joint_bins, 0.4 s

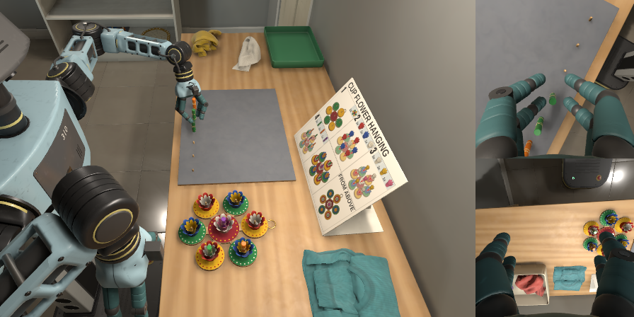R joints 156 66 -119 110 -55 112 134, 352 -299 363, 0 0 -100, 0 100 0, 112, tips 19 -66 131, 19 66 131, -19 66 131, -19 -66 131. L joints 109 103 -112 120 -79 74 -137, 377 370 104, 17 -34 -92, -88 -47 1, 24, tips 19 20 131, 19 -20 131, -19 -20 132, -19 20 131. Torso joints 649. Base. Camera 491 -485 881, 4 65 -76, 100 -2 3

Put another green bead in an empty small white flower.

128 128 128 128 128 128 128 255 128 128 128 128 128 128 128 128 128 128 128 128 127 128 128 128 128 128 127 54 128 128 128 128 128 128 128 128 128 128 128 128 128 128 128 128
